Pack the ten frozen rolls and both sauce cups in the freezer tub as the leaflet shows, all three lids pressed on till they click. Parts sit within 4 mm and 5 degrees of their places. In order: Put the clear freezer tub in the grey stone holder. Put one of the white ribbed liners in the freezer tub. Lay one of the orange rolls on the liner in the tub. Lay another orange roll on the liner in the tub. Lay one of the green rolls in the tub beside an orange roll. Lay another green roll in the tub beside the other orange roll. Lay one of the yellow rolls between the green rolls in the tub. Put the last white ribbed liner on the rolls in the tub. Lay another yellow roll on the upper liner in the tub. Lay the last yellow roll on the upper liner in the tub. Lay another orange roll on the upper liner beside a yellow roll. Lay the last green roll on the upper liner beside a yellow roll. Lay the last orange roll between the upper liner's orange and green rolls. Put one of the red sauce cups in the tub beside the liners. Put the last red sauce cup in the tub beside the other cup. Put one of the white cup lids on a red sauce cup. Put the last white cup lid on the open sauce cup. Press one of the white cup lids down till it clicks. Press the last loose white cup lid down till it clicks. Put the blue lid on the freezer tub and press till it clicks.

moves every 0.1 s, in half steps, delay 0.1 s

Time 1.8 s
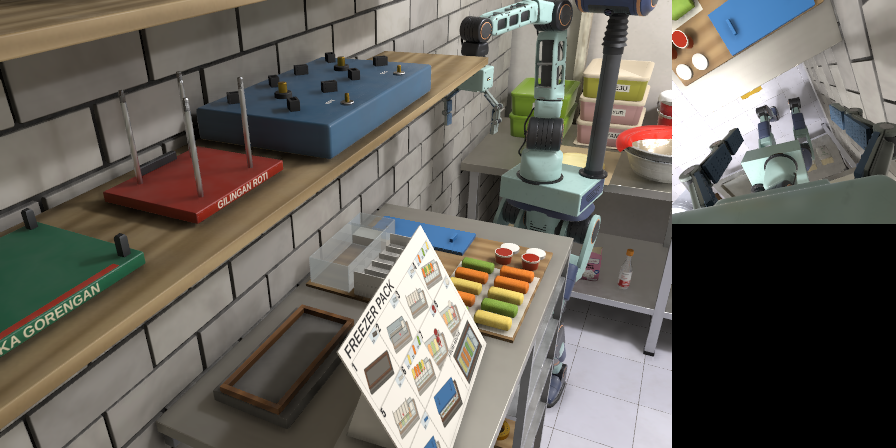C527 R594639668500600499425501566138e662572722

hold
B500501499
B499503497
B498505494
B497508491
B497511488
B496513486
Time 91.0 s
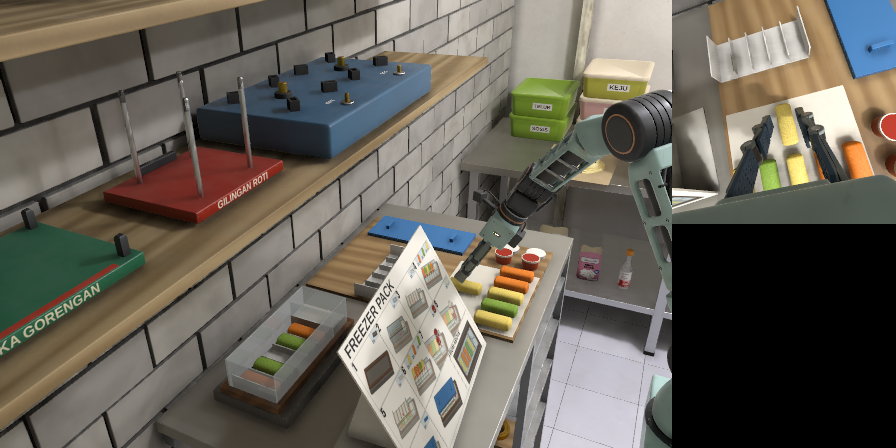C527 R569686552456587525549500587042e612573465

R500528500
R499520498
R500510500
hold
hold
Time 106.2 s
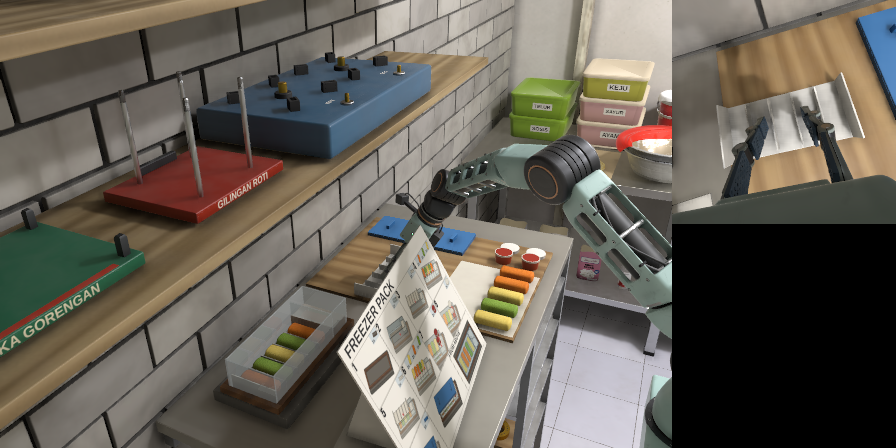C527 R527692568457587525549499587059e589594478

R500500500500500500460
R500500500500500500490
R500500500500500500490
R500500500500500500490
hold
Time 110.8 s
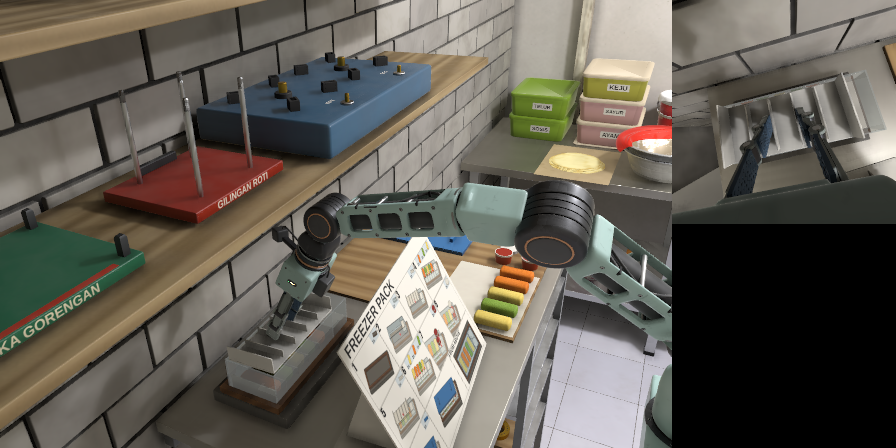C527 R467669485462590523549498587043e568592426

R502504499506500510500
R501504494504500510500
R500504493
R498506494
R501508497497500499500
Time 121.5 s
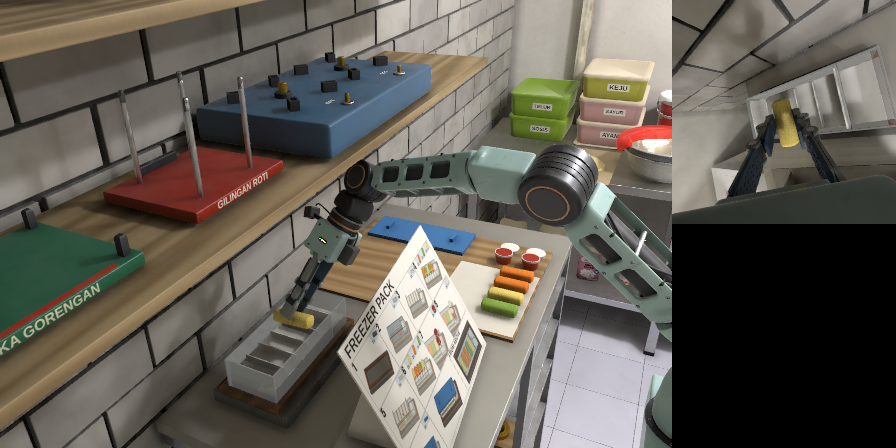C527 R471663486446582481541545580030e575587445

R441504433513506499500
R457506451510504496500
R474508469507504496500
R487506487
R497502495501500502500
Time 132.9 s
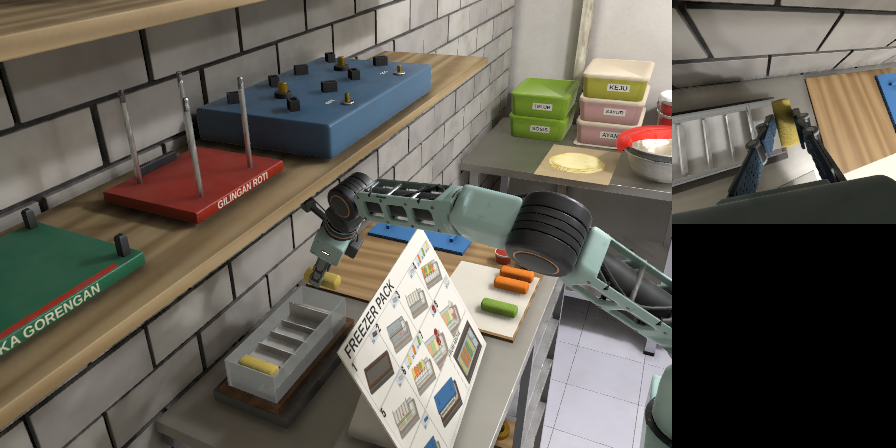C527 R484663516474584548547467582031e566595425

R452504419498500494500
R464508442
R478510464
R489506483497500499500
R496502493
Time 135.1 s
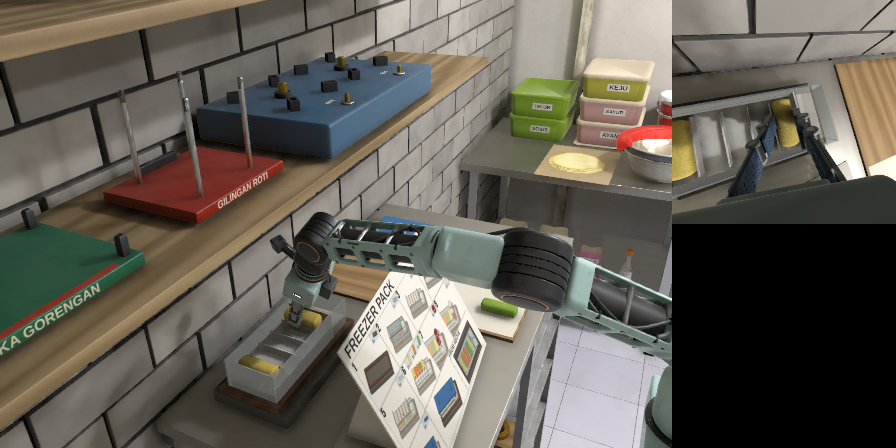C527 R474675500480586547547466582031e560605418

hold
hold
hold
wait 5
R500480500
R502460503
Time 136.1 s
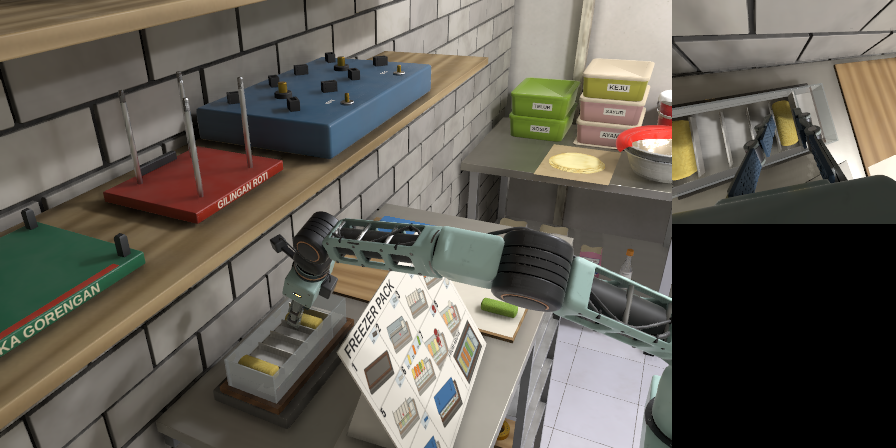C527 R474675500480586547547466582035e560604418

R516452521499500503500e511480507
R527460542499498506500
R540474567497498507500
R550490587496498509506
R552506597495498508500
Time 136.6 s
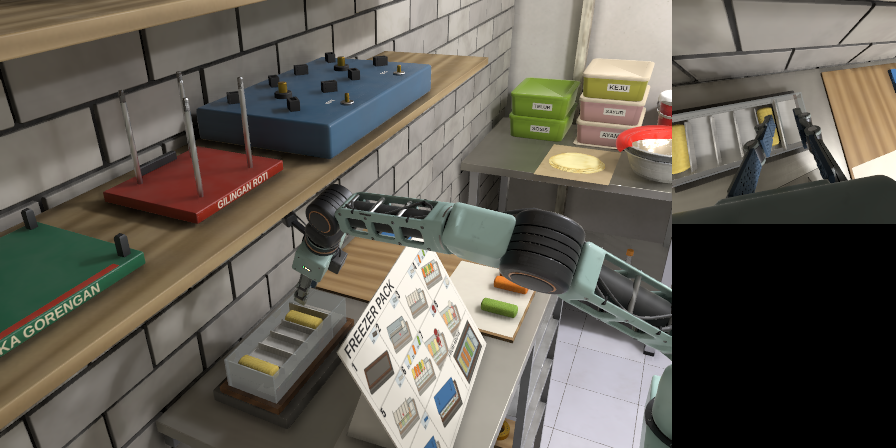C527 R479665509477586546547469583035e564598422

R552514597494498506500
R548524598492498505500e512492571
R550530594492496505500e511498574
R555536588493496504500
R565538580490498504500
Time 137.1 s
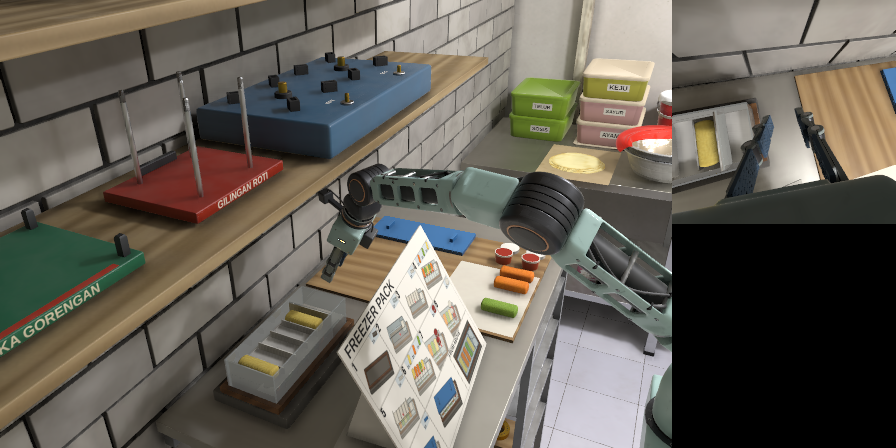C527 R493669535470587540547477585041e568593440

R577534565490498504500
R588532553492498505500
R598526535494498506500
R605518524494500506500
R606510511493500504500e555462515
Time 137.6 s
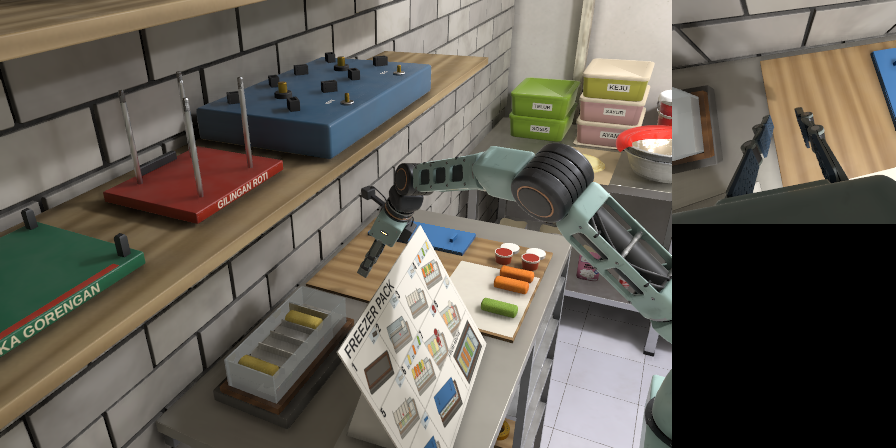C527 R515679552465588533545485588041e578588455

R609506504495502503500
R612506498495502503500
R610502494495502503500
R610502494494502502500
R610502494494502502500
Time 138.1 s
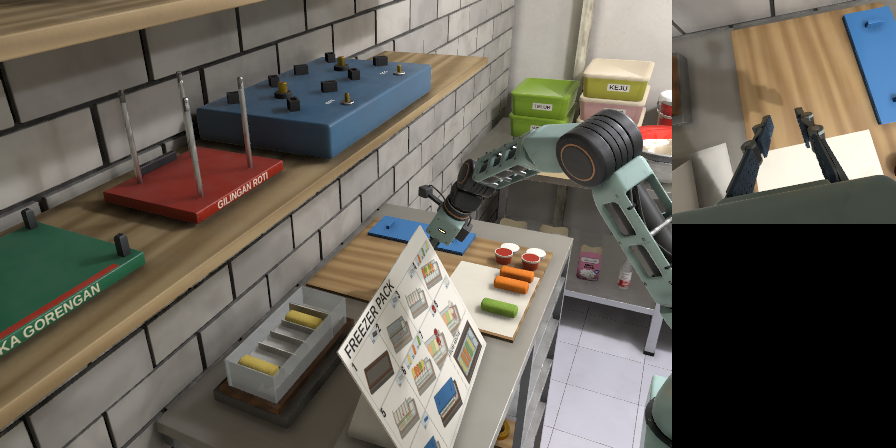C527 R544680552462587530547491588041e595577459

R609504497495500503500e549480507
R611504496495500503500
R608504496495502503500
R609504497495502503500
R607506497495500503500
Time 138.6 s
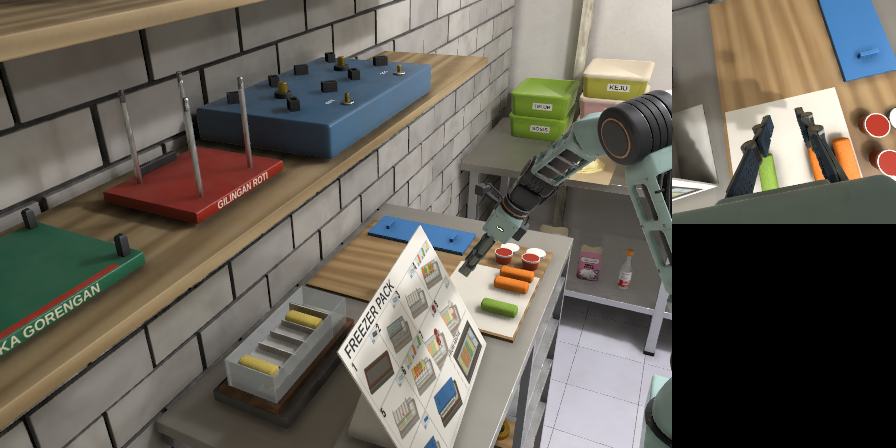C527 R574681551459587527548496588041e610571460

R593506498495500503500
R569508497
R544508498497502499500
R521506499
R509504499498500501500
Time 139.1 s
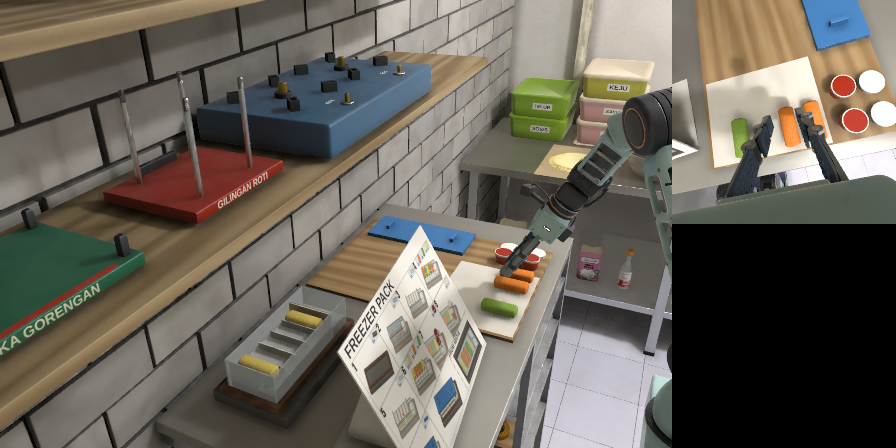C527 R596682551456586525549500587041e618570463

hold
hold
hold
hold
hold
R498520501
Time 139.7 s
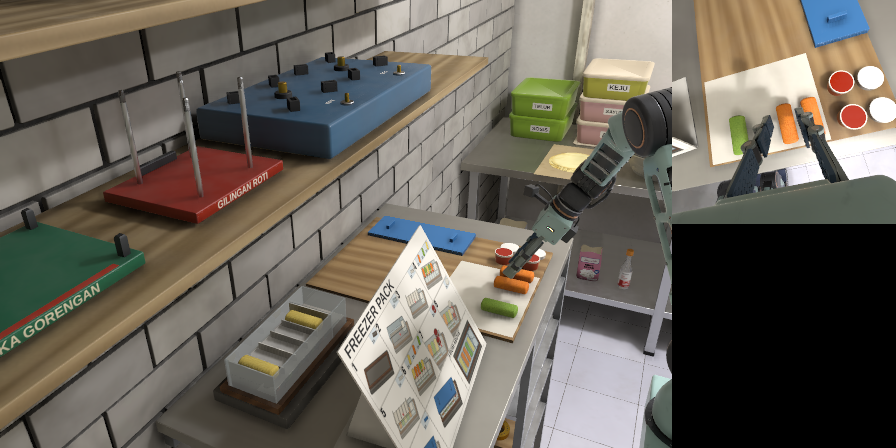C527 R597683551456586524549500587041e619571464

R497538499
R497540499
R497530499
R500516500
R500506500e491502501
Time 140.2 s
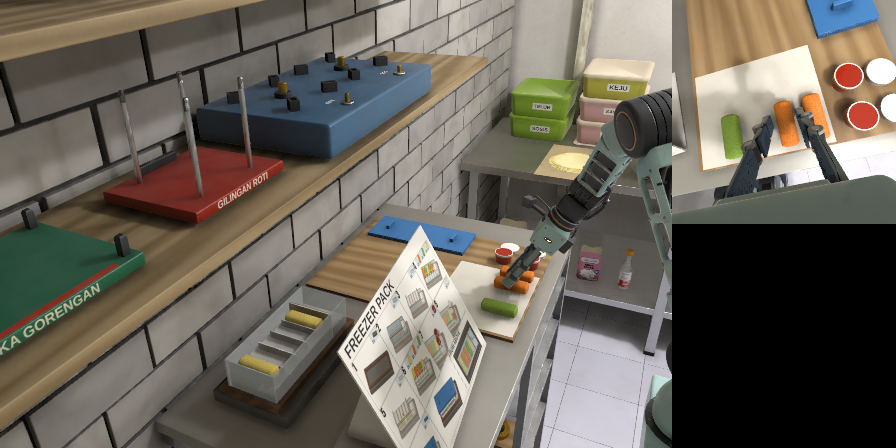C527 R596690551456586524549500587041e617573468

R500502500
hold
hold
R500498500502500499460
hold
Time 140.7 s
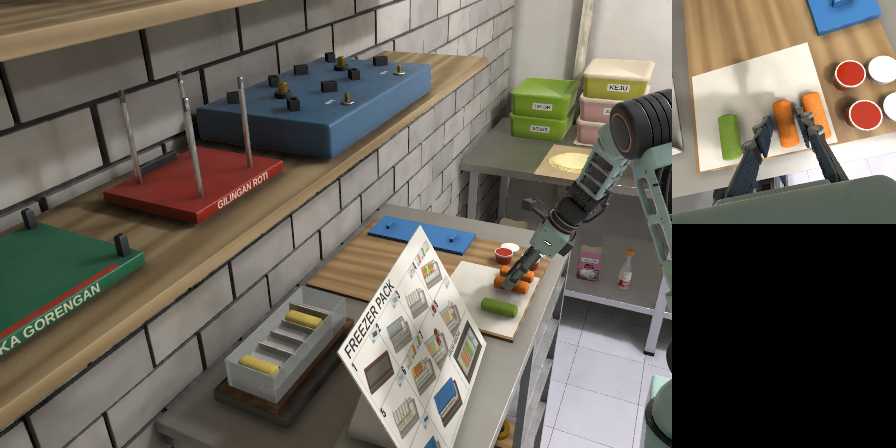C527 R597691551456586524549500587041e616574469

hold
hold
hold
hold
hold
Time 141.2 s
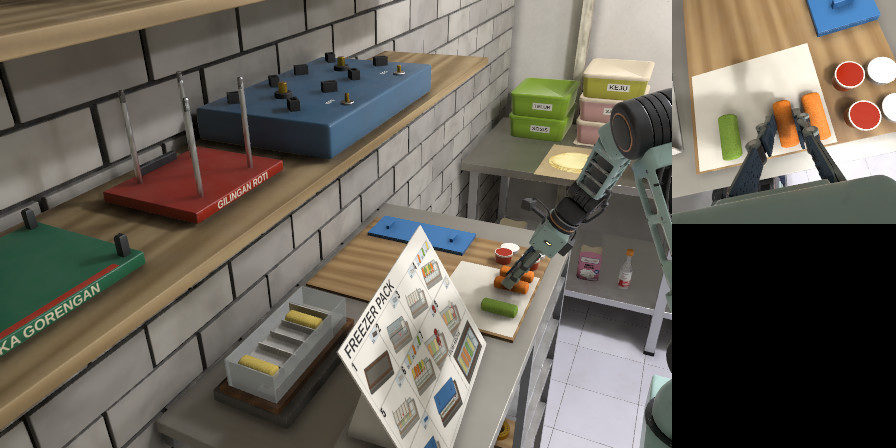C527 R596691551456586525549500587030e616573468

hold
R500482500
R497458499
R486434497
R473422495498500501500
R447424491497498502500
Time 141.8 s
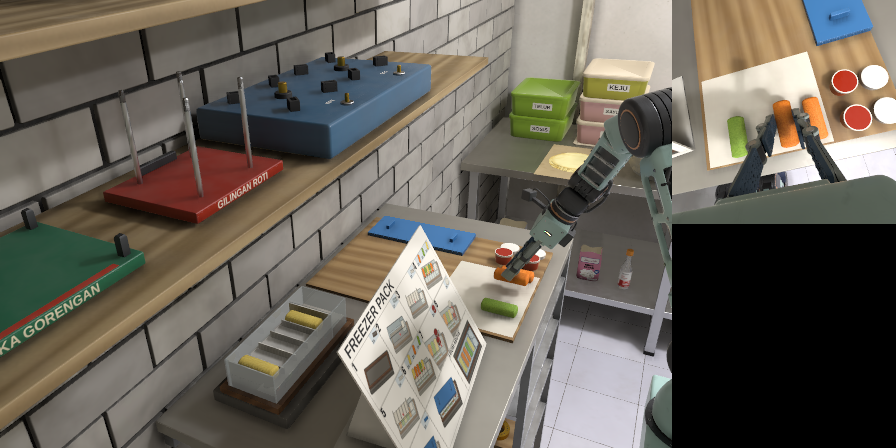C527 R595683550456586525549499587030e618570463

R425434486498496504500
R411442483498496504500
R406446482498496504500
R407450483497496502500
R406452482497496502500
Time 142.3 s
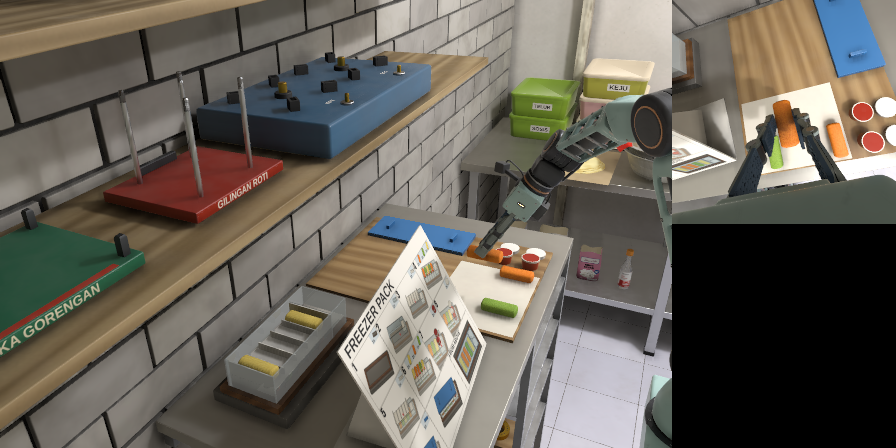C527 R576665546454586522547503588030e617567453

R405456480497496502500
R402456476497496502500
R403462474497496502500
R404466471496496505500
R401470468
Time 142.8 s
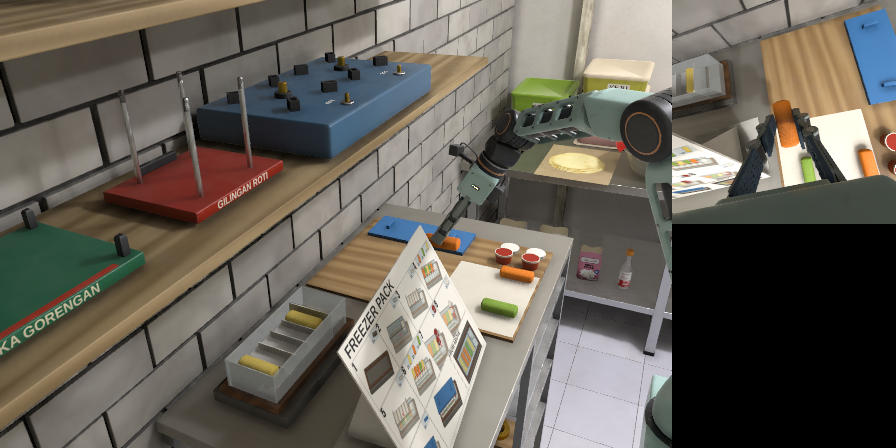C527 R550653540453587517543506590030e612567450

R401476463499496506500
R402484458499496506500
R405488454499498506500e470506486
R408490447500500507500e473506479
R410494443500502507500
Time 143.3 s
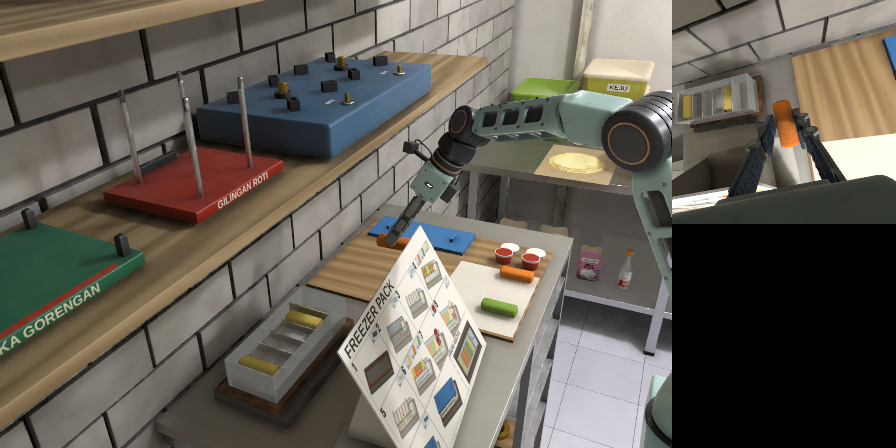C527 R523647530449585513541510591030e604569448

R415498440502504506500
R416502435503504505500
R417510432503504505500
R416518435503506505500
R416528442504506502500
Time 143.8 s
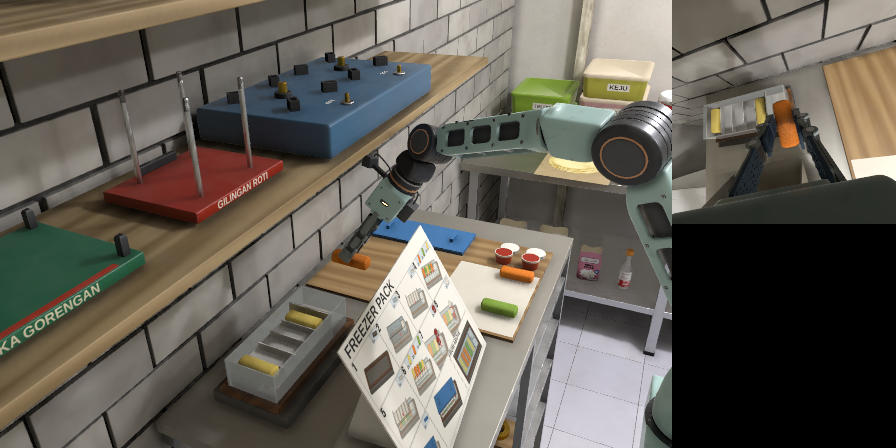C527 R500648512446583516543511590030e598571441

R414532446503506501500
R415538447503506501500
R415540447503506501500
R422538443502504499500e438542466
R427536437500502496500
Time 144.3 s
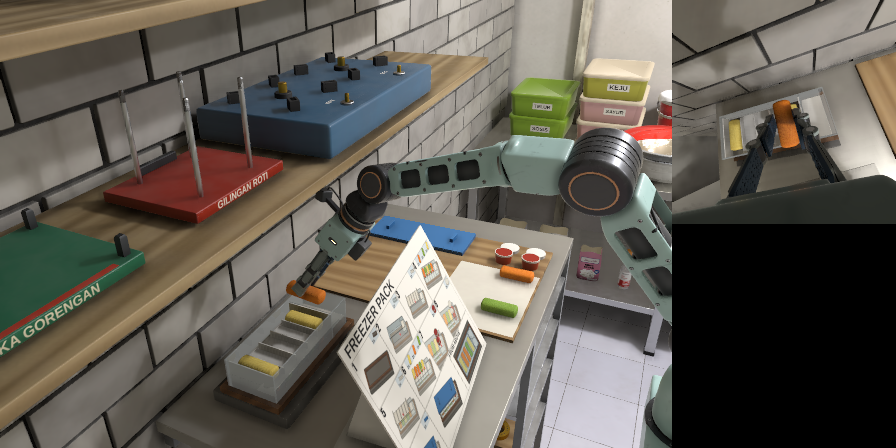C527 R477657497447582521549509587030e583579434

R440528427498500494500
R455518425497500492500
R476510439498498494500
R489510460497498495500
R497506481498498497500
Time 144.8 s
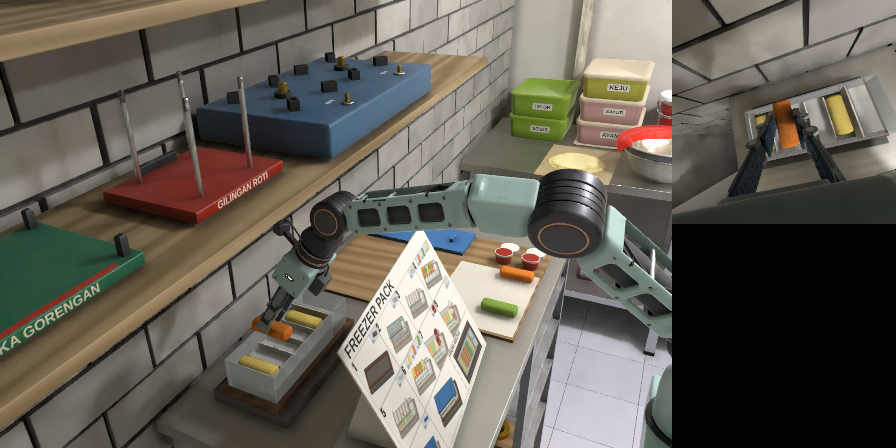C527 R462664479453586521550507587030e572588425

R498502494
hold
hold
hold
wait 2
R499514498496500500500
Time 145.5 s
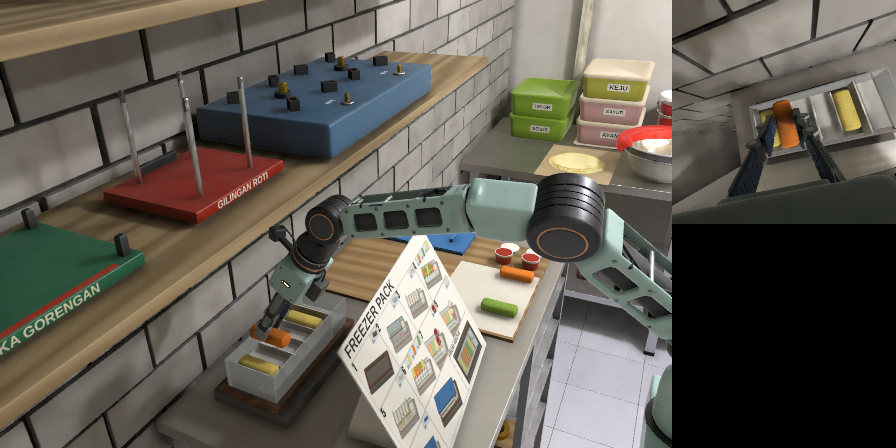C527 R462665477454587519549507587030e571589424

R498528497491500501500
R496538498
R497540499497498502500
R499534498
R501522502
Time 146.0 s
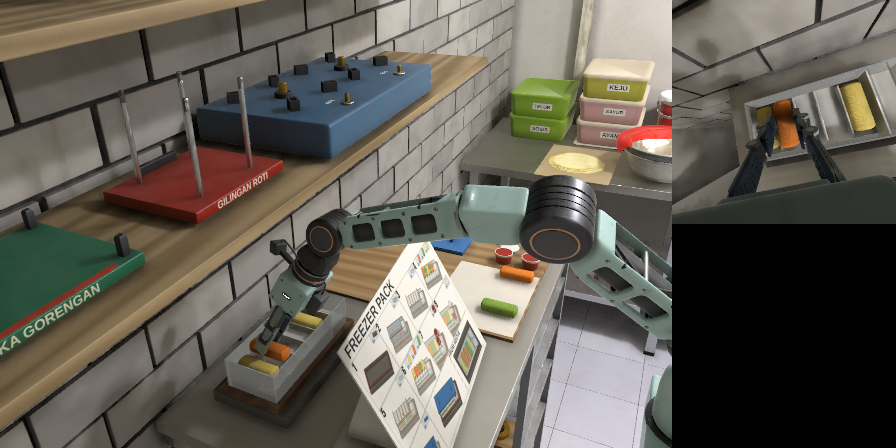C527 R461673476453587515549511587030e570590427

R502510499
hold
hold
hold
R500500500499500498510
R500500500500500500504
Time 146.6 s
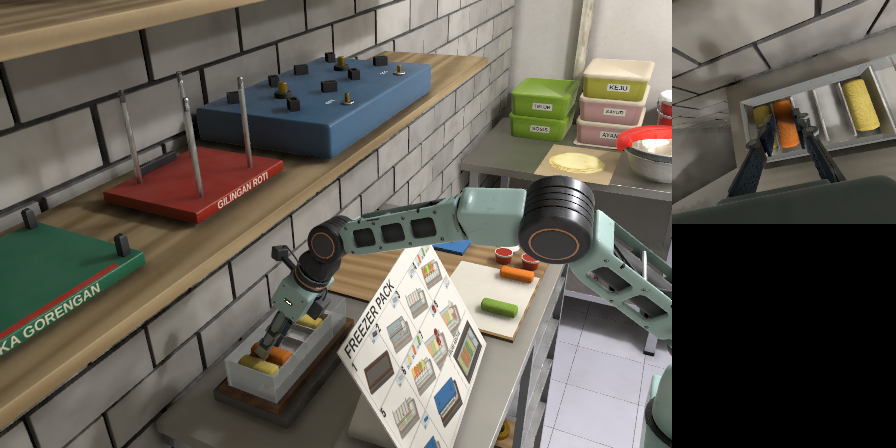C527 R461675476453587515548511587030e569591427

hold
R499500498500500500500
hold
hold
hold
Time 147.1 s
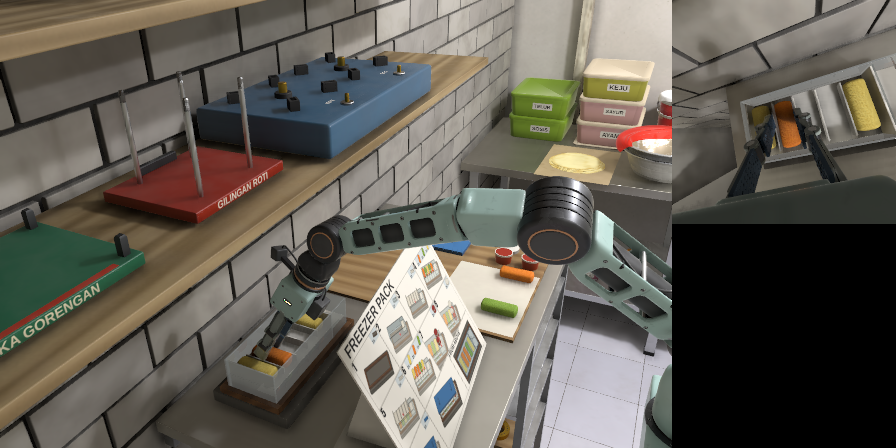C527 R461675476453587515548511587034e569591427

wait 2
R500480500
R504458502
R525444513
R550446527500502500500
R572450542
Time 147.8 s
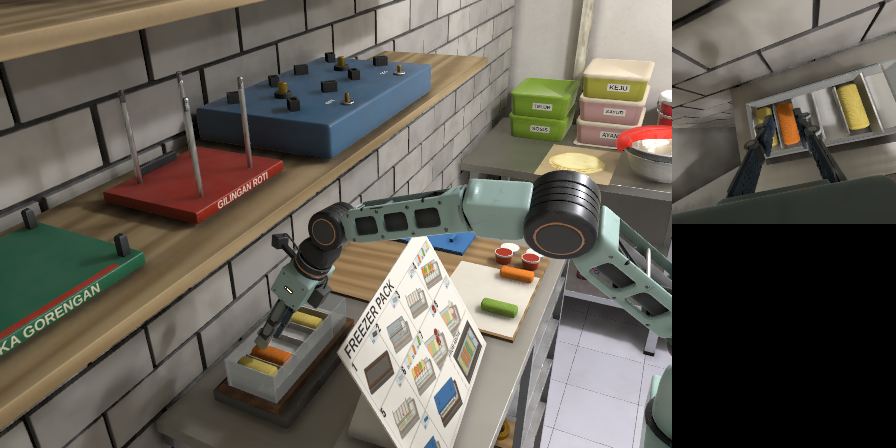C527 R463668477453587515548511587034e572588427

R581454550500502500507e556452507
R586464557500502500500
R585472560
R584478565
R581482569
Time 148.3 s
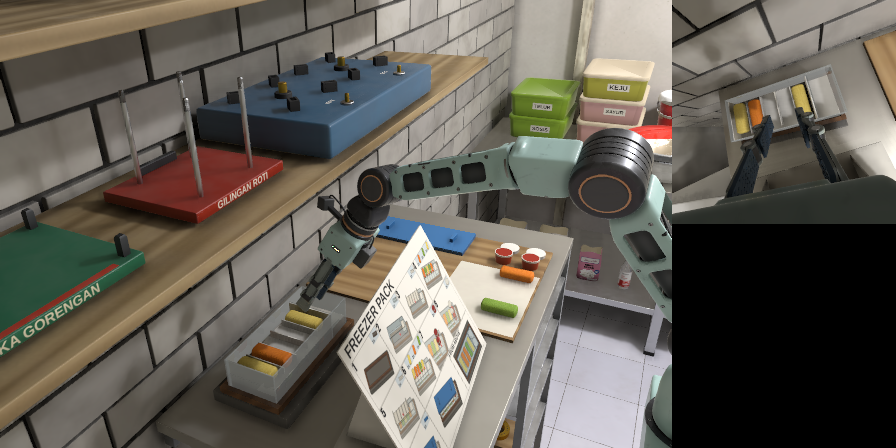C527 R485657491452586516550512586041e587575431

R580486575499500498500
R577490577498500497500
R574494576498498497500
R573494579498498497500
R578494579497498495500e508502531
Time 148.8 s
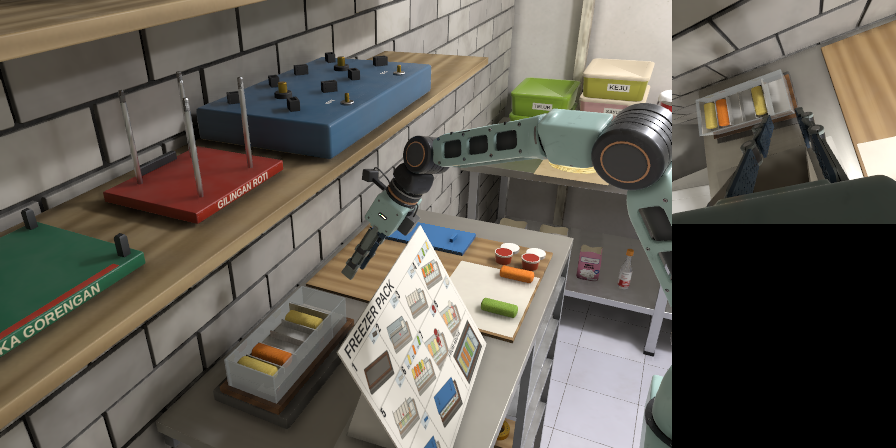C527 R506653511453587515549512586041e598570439

R579494576498498494500
R580500567498500494500
R591506561500500496500
R596520543502500496500
R598532524505500497500
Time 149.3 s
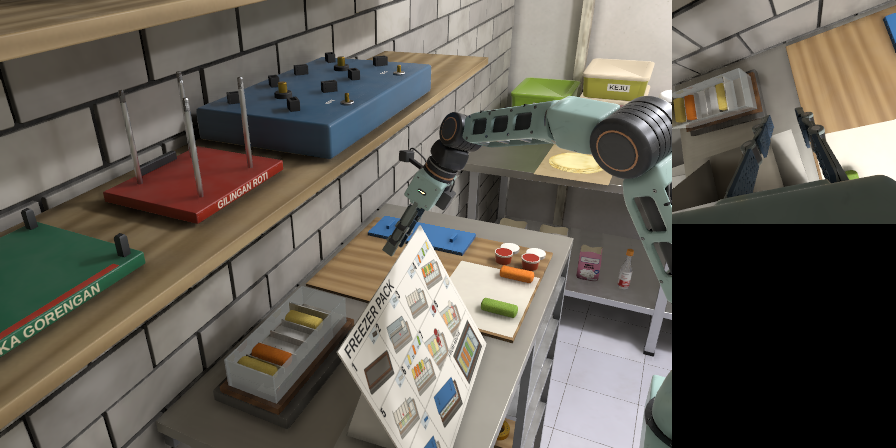C527 R529653531456589513548511587041e602570448

R598544505507502496500
R596550494506502498500
R592552489506500498500
R594554488506502498500
R595554485507502500500
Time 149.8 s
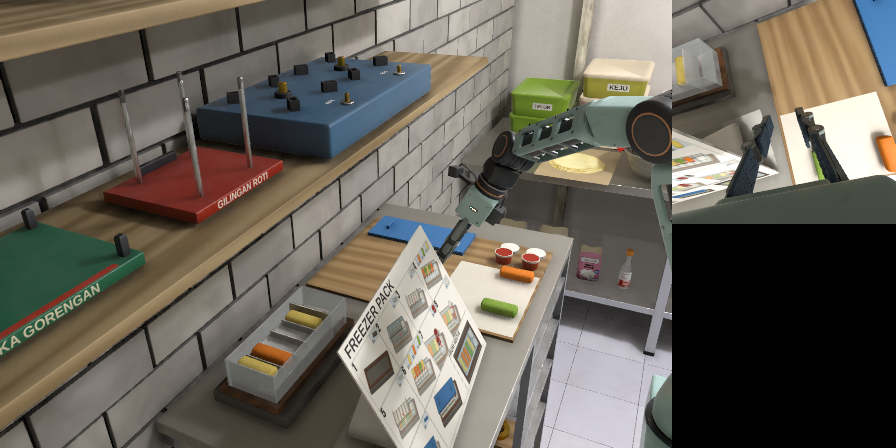C527 R555664532457588518549506587041e614566446

R593552486507500500500
R589550487504500500500
R579548486503502498500
R557538490503502498500
R536528494
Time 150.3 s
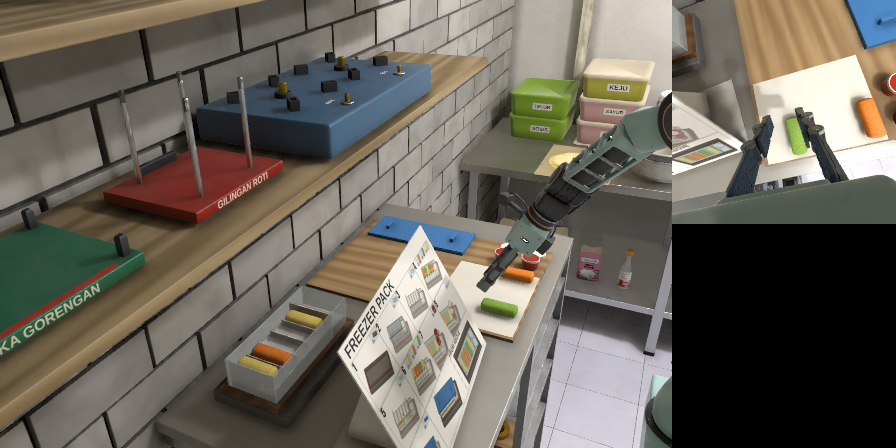C527 R579678529456587524550501587041e623563445

R517518497
R506508498
R502500499500500500500
hold
hold
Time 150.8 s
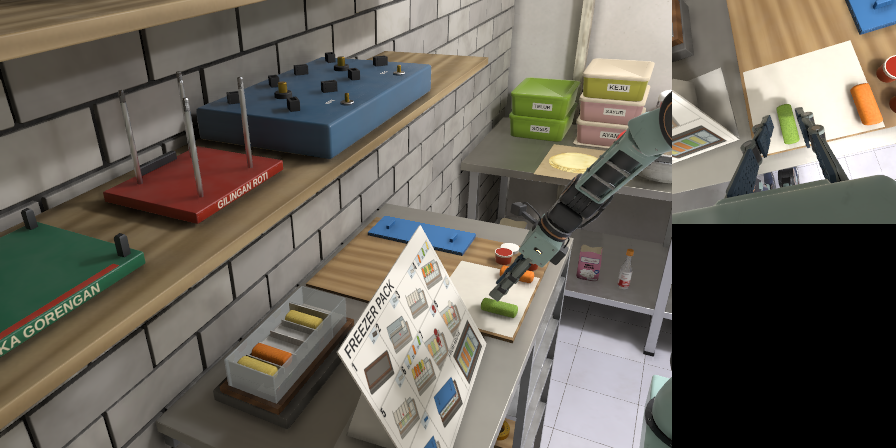C527 R584682528457587525550500587041e623563446

hold
hold
R500512500
R501524502e479508516
R501534502500498500500
R499536498
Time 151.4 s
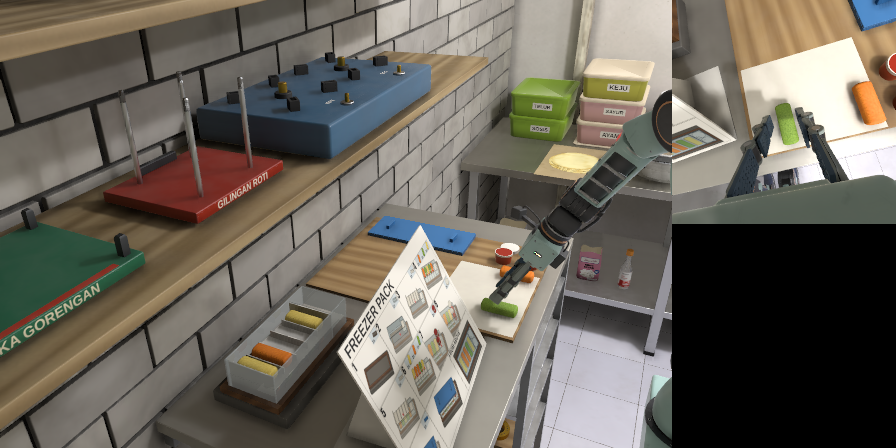C527 R584686528457587525550500587041e622564447

R502528499
R500518500
R500510500
hold
hold
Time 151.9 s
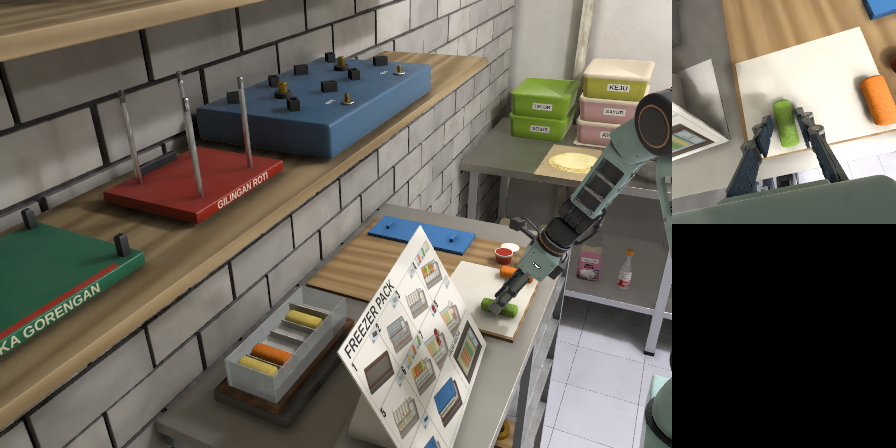C527 R584692528456587525549500587041e618566452

R500500500500500500460
hold
hold
hold
hold
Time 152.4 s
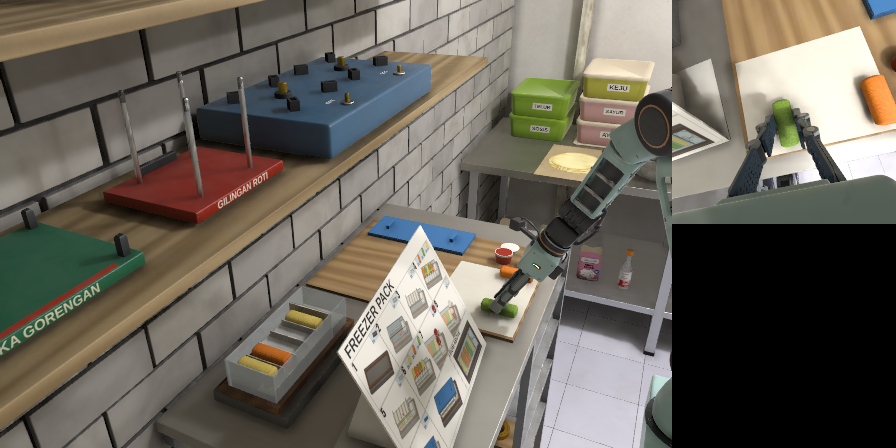C527 R584692528456587525549500587031e618566452

hold
hold
hold
R500480500
R497460502
R480454506
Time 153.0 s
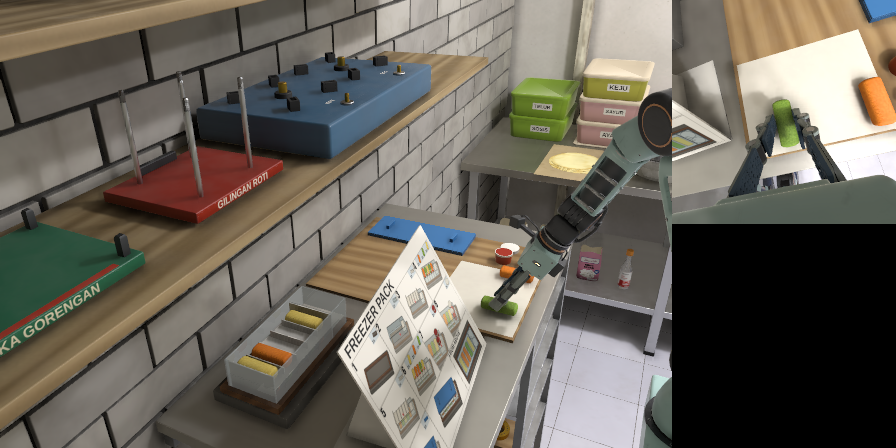C527 R584689528456587525549500587030e619566451

R457460511500498500500
R429472519498496501500
R408482523499494503500
R396492526499494503500
R393492522499494503500
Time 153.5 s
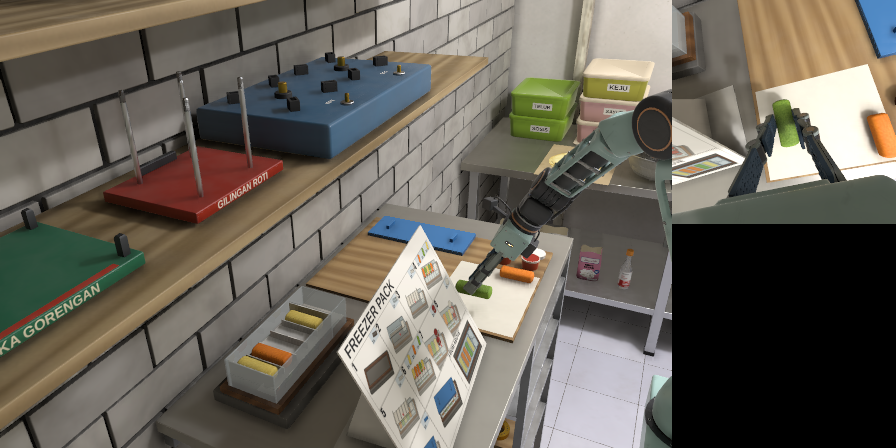C527 R567681532455587522546501589030e616566449

R395490524499494503500
R393488522500494504500
R395490524500494504500
R395492524499494503500e440536521
R395494524498494504500e438542522
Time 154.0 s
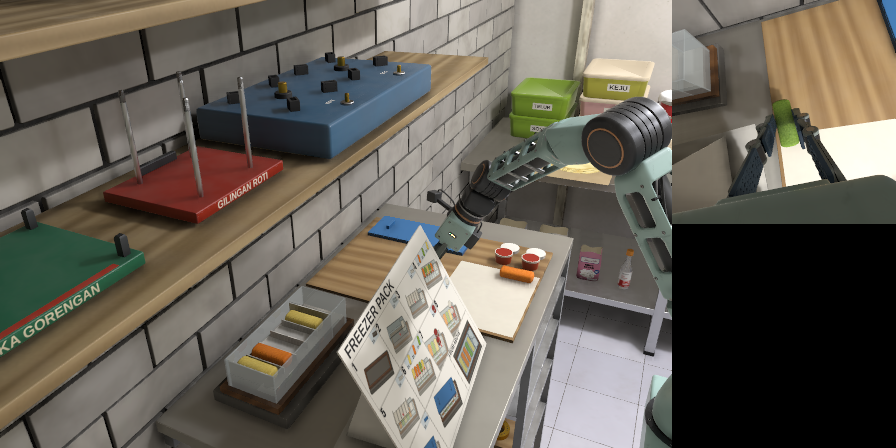C527 R538678538453586518541504591030e601573455

R392494523499494506500
R394492520500496504500
R394486512502496503500
R394478501
R401470489
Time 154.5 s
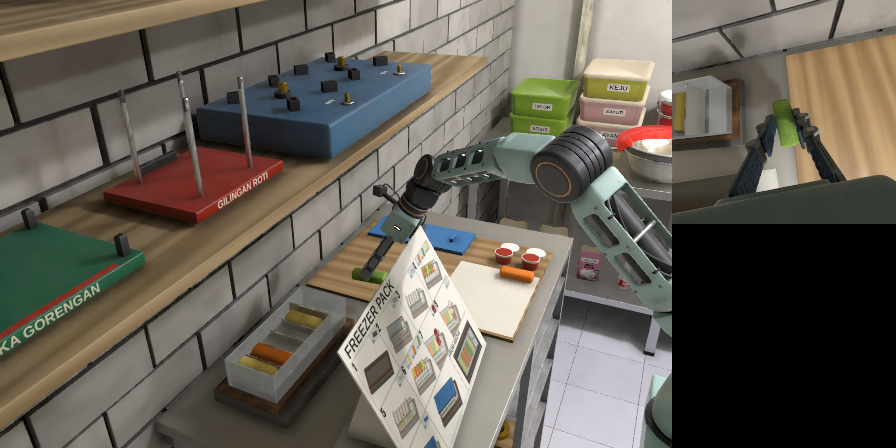C527 R509676543451586514536505593030e585585461

R408462471504502502500
R415456455507504503500
R429460436508506502500e474496441
R438466421507506500500
R450476409507508500500
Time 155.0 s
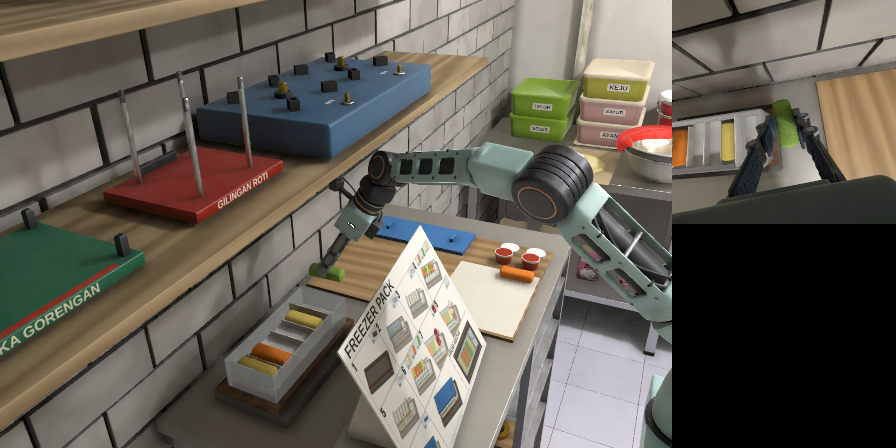C527 R486666531451585519539502592030e576590453

R458486404507508500500
R463494400506508498500
R464496402506508494500
R465500406504506491500
R467502414502506492500e478520436
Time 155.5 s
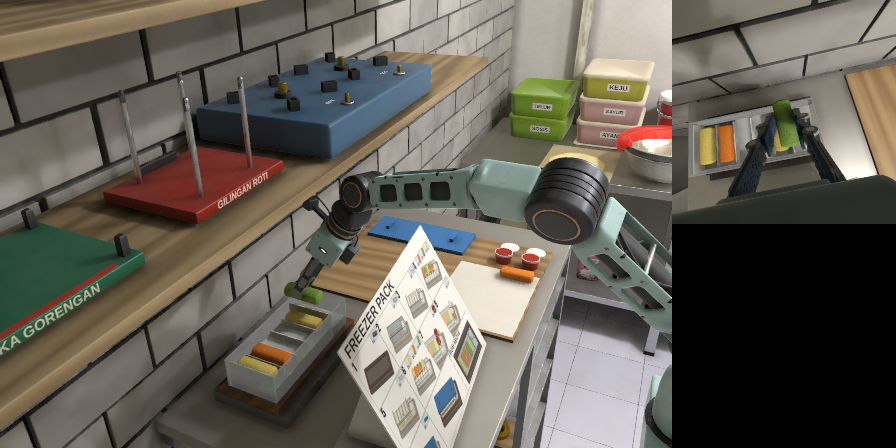C527 R475663504455585528546496589030e574587432

R475506438501504494500
R483508459501502497500
R493506481499502498500
hold
R499500498
